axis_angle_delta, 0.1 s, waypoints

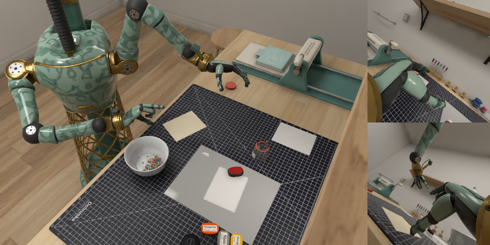R 283 267 833, 5 91 -42, 14 41 90, 61, tips 13 -11 103, 13 89 104, 5 37 62. L 332 518 965, 95 10 -28, 10 -99 -1, 75, tips 12 4 104, 17 -83 105, 3 -83 105. Camera 994 231 1549, -67 12 -73, 20 98 -1

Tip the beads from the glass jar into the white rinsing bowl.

right position: -0.4 -0.8 3.2; rotation: -0.83 0.54 0.15 0.8; gripper: 6.1; thumb: 0.0 0.0 0.0; index: 0.0 0.0 0.0; middle: 0.0 0.0 0.0
left position: 0.0 0.0 0.0; rotation: 0.81 -0.45 -0.37 0.4; gripper: 7.6; thumb: 0.0 0.0 0.0; index: 0.0 0.0 0.0; middle: 0.0 0.0 0.1
